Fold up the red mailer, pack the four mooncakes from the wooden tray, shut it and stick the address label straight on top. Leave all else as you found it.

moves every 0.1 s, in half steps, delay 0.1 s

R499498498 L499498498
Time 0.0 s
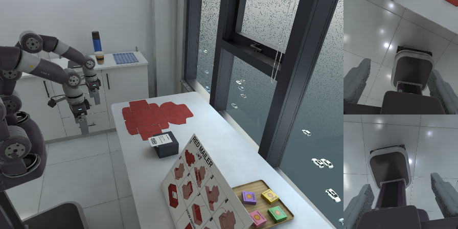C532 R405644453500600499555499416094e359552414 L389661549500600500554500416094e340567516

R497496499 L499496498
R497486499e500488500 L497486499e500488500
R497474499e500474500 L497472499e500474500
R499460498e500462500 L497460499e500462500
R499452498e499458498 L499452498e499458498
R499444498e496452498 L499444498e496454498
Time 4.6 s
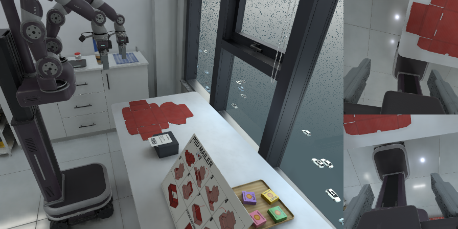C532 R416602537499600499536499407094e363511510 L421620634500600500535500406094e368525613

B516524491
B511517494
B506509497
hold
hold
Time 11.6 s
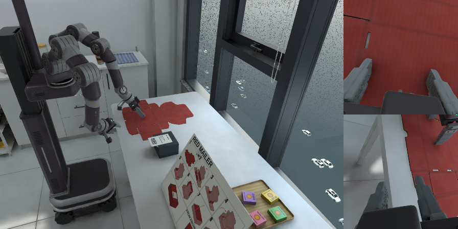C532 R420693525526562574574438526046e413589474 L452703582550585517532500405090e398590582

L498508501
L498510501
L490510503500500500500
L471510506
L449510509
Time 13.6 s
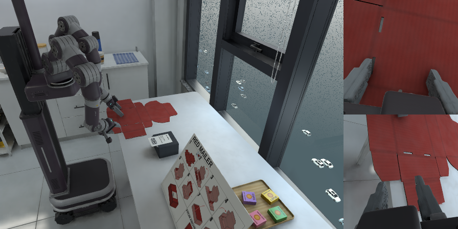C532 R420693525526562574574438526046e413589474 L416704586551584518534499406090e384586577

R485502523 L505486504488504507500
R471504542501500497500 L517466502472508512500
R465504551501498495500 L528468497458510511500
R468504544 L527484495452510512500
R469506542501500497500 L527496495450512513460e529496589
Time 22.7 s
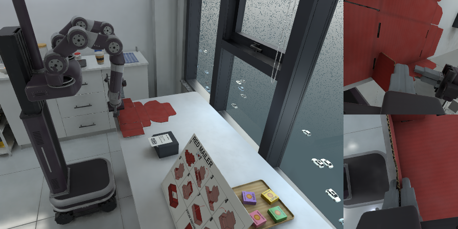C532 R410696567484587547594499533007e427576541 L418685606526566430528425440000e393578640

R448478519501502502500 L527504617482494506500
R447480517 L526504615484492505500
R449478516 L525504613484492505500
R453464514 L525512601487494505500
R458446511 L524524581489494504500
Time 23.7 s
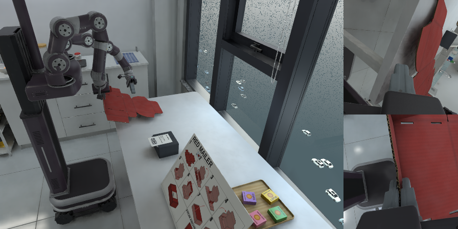C532 R391666572485587547595500531007e407550549 L430697644528553420537417458000e383611661

R492446498 L523532456502504487500
R496476498 L527518440502508483500
L528506430503510482500
R501502497 L526498426502510480500
R502512499502500499500 L525490432499508482500
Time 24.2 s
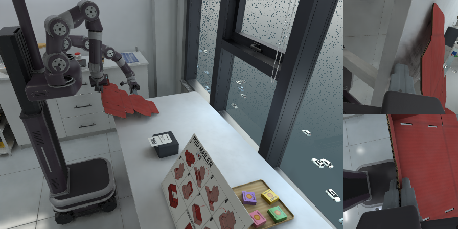C532 R390657572484587547595500532007e401537545 L437703630528550418524414455000e387619653

R503550501 L519476449494504485500
R503588501 L515460470488502491500
R507608500 L511444480484500493500
R512614500 L508432482485500495500
R514612501 L505416481488500495500
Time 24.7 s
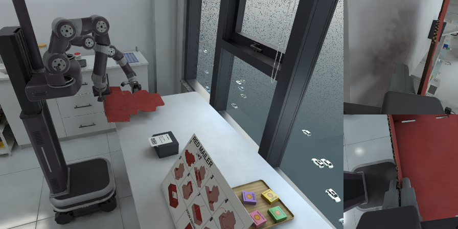C532 R391676573484586548595500532007e409554550 L442694620531540414514408462000e392615649

R520606502 L501402478491502496500
R531582505 L489398477
R539558507 L476402475495502499500
R553530515 L458418471
R560508518 L446444471498502501500
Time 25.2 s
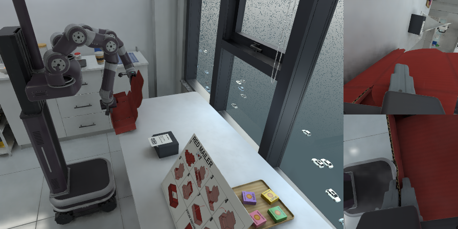C532 R399698575484586548595499532008e418578552 L440671615532535412511406467000e394592649

R556500520 L449494477506502503500
R549500516 L465542484512502505500
R538500513 L486572492517502506500
R527498510 L502580499521502508500
R515498505e505500501 L505580504524500509500e506542483
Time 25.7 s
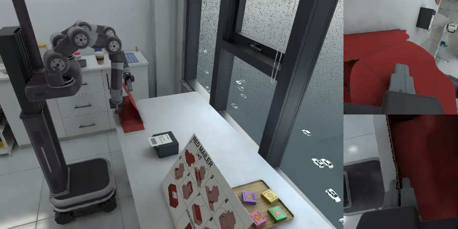C532 R411698579484587547595501532007e422578552 L431677611530544415514410459000e393585648

L502576503523500507500
L497564502516500504500
R500498500500502500500 L495554499
L492544498504498502500
L494534497
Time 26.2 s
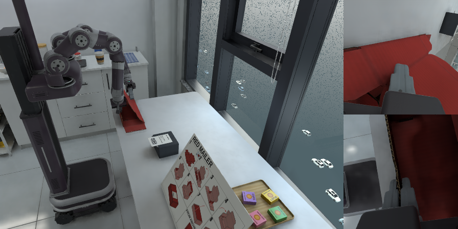C532 R412698580484587547595500532007e423578552 L432692612528555421518416448000e394595646

hold
L499516498
hold
hold
hold
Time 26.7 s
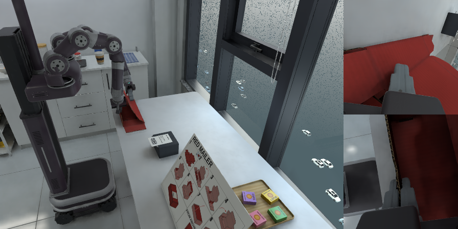C532 R412698580484587547595500532007e423578552 L432695612528555421519416449000e394598646

hold
hold
L496510498
L497510499
L508512521
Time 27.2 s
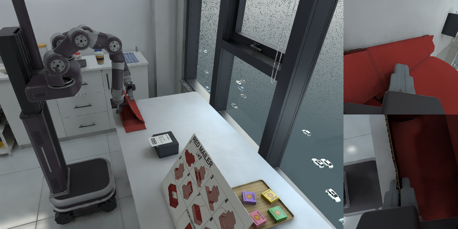C532 R412698580484587547595500532007e423578552 L432695612528555421519416448000e394598646

L523516551505500501500
L530522575
L530522580507500500500
L526524580
L521526578
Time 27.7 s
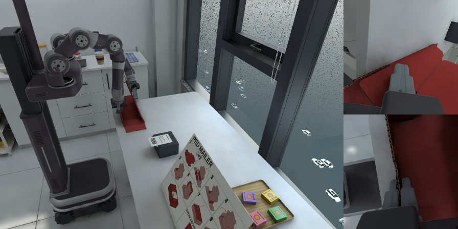C532 R413698580484587548595500532007e423578552 L438699626527557422519418447000e392606650

L493516548
R496500498 L462498506
L452486470
L456482449
L464486435
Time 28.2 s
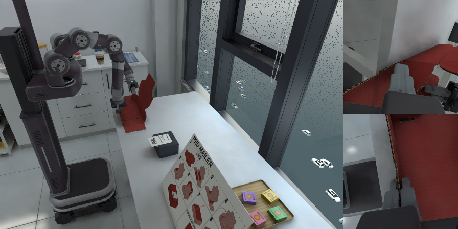C532 R412698580484587547595500532007e423578552 L433700631528557423519418446000e389609654

L474492432
L490498432
L510502434
L531506447
L548510463
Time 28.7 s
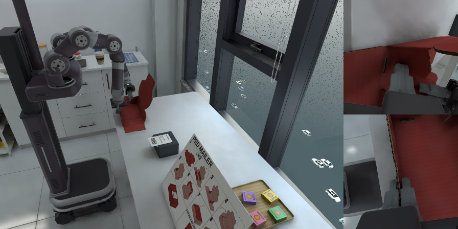C532 R413698580484587547595500531007e423578552 L431700614528558423519418446000e393601648

L537508480
hold
L482490520
L453482546
L441480569
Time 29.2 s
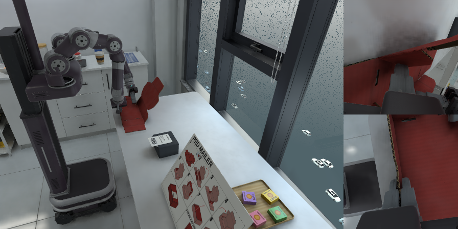C532 R413698580485587548595500531007e423578552 L434700613528557423519418446000e395604644

L441484581497500499500
L433486583495502499500
L425484581495502499500
R499496498 L422486585495500499500
R499492498501500502500 L428488591
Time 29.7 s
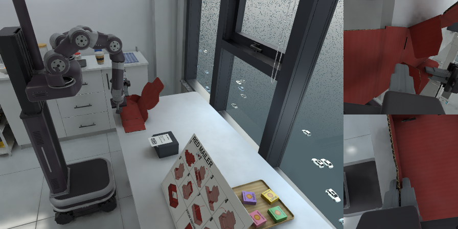C532 R413698580484587548595500531007e423578552 L417696634529554421518416449000e384600660

R498488497504500502500 L438494597498502501500
R500484496508500502500 L449500599
R500482496508500502500 L465522571
R500482496508500502500 L483546531
R500486496 L499546487
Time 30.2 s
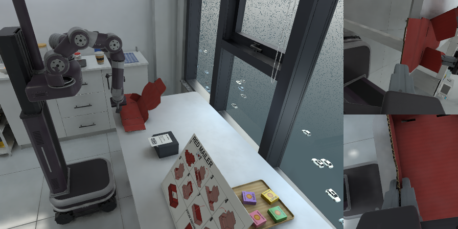C532 R412694580483584551595500531007e424576550 L404698655528553420518415450000e369606672

R501492497 L512528458
R499498498 L517506441
R497504499 L520490439
R498516501497500499500 L516464449507500500500
R498528504491500496500 L513438460511500503500
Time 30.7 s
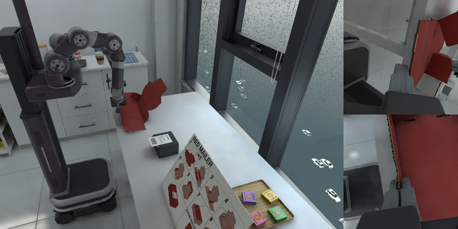C532 R413694579483584552595500531007e424575549 L408702644528554420518416449000e373609668

R498522504492500498500 L512422458515500505500
R496510500 L515424450516500507500
L519430438518500508500
L523442429518500508500
L527454419515502505500
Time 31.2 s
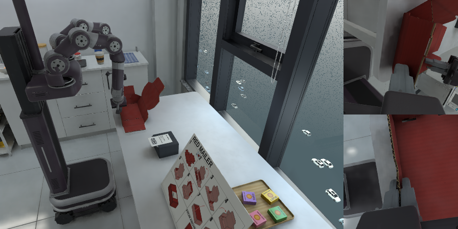C532 R413698580484586549595500531007e423578552 L413683630525568431523427436000e384577656

R499500498497500499500 L528466417508502502500
R499500498 L518480440
L507490473
hold
hold
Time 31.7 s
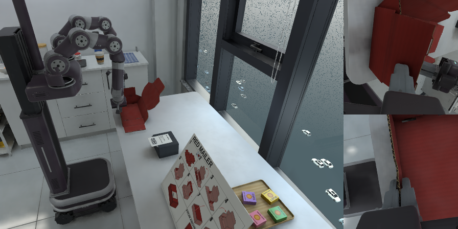C532 R413698580484586548595500531007e423578552 L418679618524571434524430433000e388571647

L453492491
L407486480
L390484474501502497500
L403486473503510494500
L440492477510528482500
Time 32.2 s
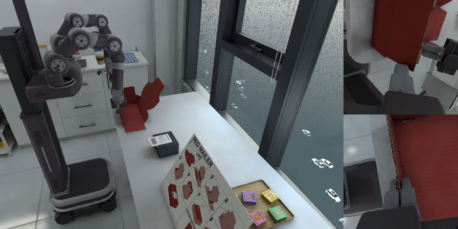C532 R412698580484586548595500531007e423578552 L398676613524571434520430432000e380566650

L479498480519546473535
L502502480522554466500
L508502482523556464500
L508502482521554465500
L508502482521554465500
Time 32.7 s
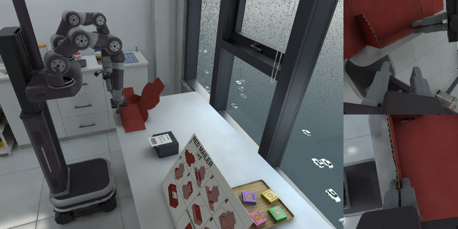C532 R413698580484586548595500531007e423578552 L397676609517576438473443423035e381564644

L509502483523554464500
L508502482523552464500
L508502482523554464500
L509504483523554464500
L510506485523554464500
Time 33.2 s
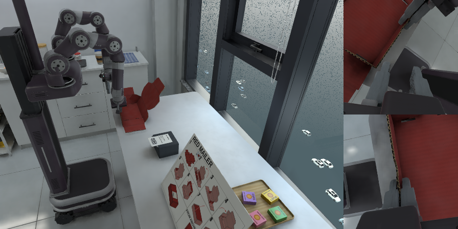C532 R413698580484586548595500531007e423578552 L399677605514583446424475440035e382561633

L509510483522550466500
L521534476515536475500
L535558468508520486500
L532568467
L523566468
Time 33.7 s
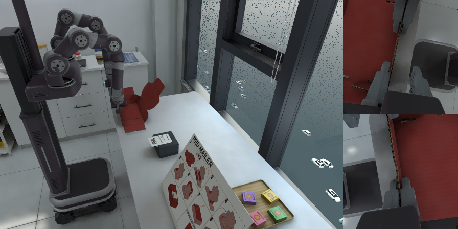C532 R412698580484586548595500531007e423578552 L405687599516587453406500467035e383567624

L514560469
L509552472
L504530484
L501510495501498497465
hold
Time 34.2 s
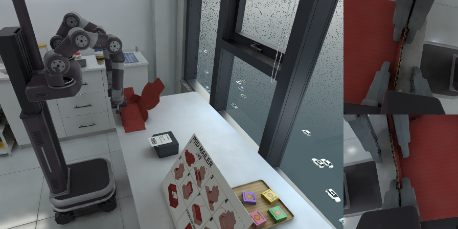C532 R413698580484586548595500531007e423578552 L409699592516587453406500467035e388581618

hold
L495498499
hold
hold
R497498499500500500500
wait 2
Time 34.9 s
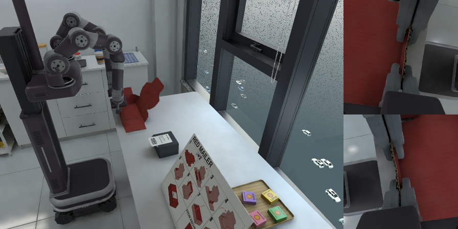C532 R412698579483586547594500533007e423578552 L409699592517587453406501467007e388581618

hold
R500500500500502500523
hold
hold
hold
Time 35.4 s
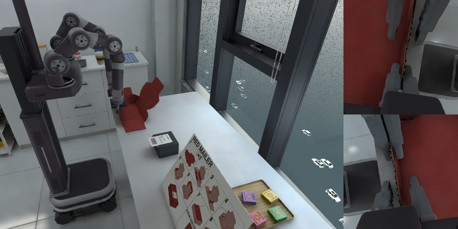C532 R412698580483586547595500533030e423578552 L409699592517587453406501467007e388581618

R499496498
R505474485499502498500
R512444470
R514430445
R513434423
R509454428498516513500
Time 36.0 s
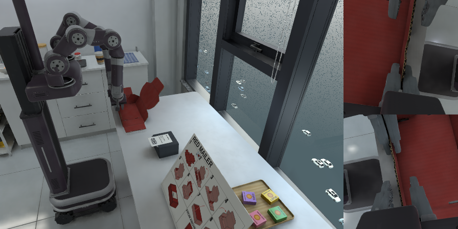C532 R414689574485587547595500531030e424569546 L409699592517587453406501467007e388581618

R502480448497538530500
R498498464497552541500
R495506468497556546470
R493506469497556546500
R492506467496556544500
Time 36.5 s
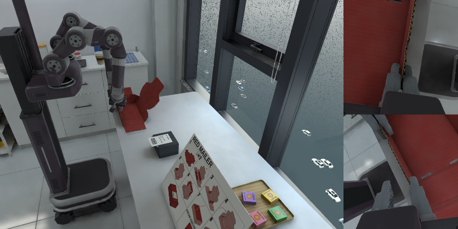C532 R416683561479583551597525499016e431565531 L409699592517587453406501466007e388581618

R493504469496556544500
R493506469496556544500
R494506471496556544500
R494506471496556544500
R495508473495556542500
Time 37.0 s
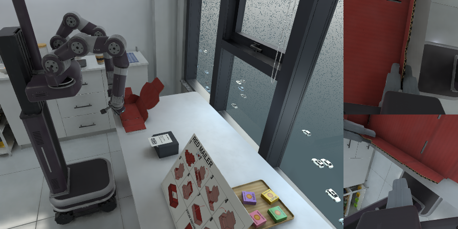C532 R414685553474576560567559454000e436572517 L409699592517587453406501466007e388581618

R496512477495556542500
R495532487498542532500
R495558496499520514500
R516558507499506503500
R542536517
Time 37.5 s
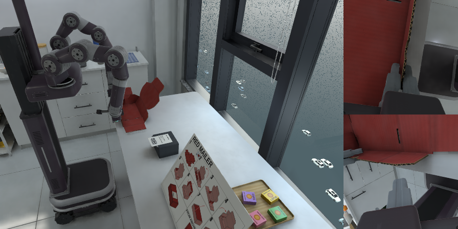C532 R414692548476570567524571434000e438583507 L409699592518587453406501466007e388581618

R557514529
R554502545
R545496557
R535496568
R517496569
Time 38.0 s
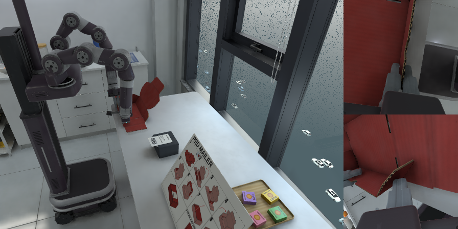C532 R426698557476571566523571433000e440587518 L409699592518587453406501465007e388581618

R497498567
R468498551
R444498535
R448498519
hold
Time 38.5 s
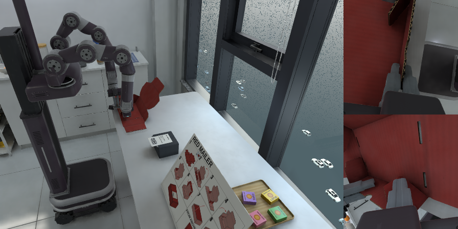C532 R422698571477571566524570433000e438586533 L409699592517587453406501466007e388581618

R517498485
R552498462
R572498441505500501500
R572500425511500503500
R576500420515500505500
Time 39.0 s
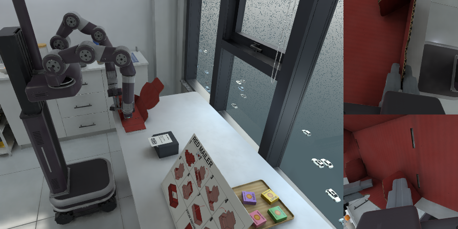C532 R430697564476569568523572435000e441588521 L409699592517587453406501466007e388581618

R585502424517500506500
R595506444516500504500
R603510470514500504500
R607512504508500502500
R605514533
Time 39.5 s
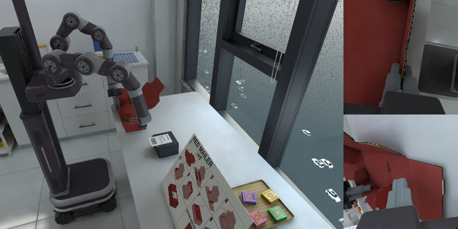C532 R452699550473558576520581445000e441601508 L409699592518587453406501466007e388581618

R569512562
R523506582
R479496568
R448488533
R433482516
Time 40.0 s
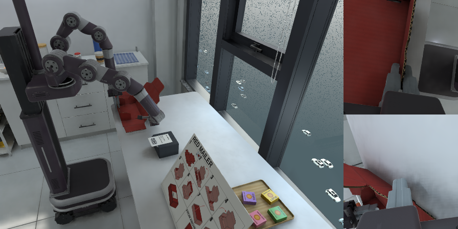C532 R465702563472558577519582445000e439613518 L409699592517587453406501467007e388581618

R430478518
R429484530
R431494541 L502498499500502500500
R445498549
R457500558
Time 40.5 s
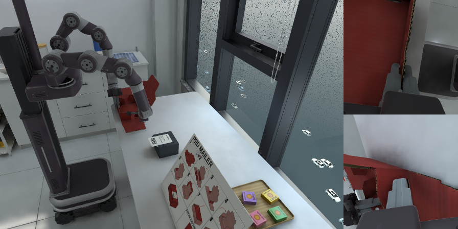C532 R448698569474558577519582446000e441599522 L409699592517587453406500467007e388581618

R482506564
R509512562
R516510544 L497500499
R508502518
R498492478
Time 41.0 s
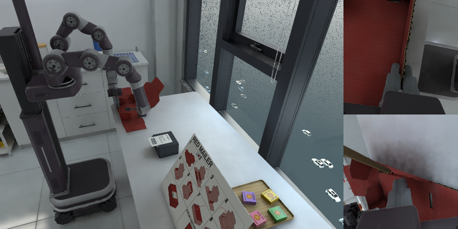C532 R445701583473558577519582445000e440601533 L409699592518587453406501466007e388581618

R491482441
R496478419
R505478414
R506472415
R499466419
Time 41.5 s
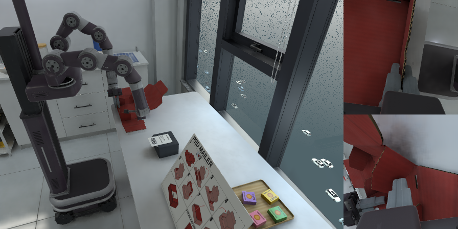C532 R446697569473557577519582446000e441597522 L409699592517587453406500466007e388581618

R495472445
R495486475
hold
hold
R496490505512482472540
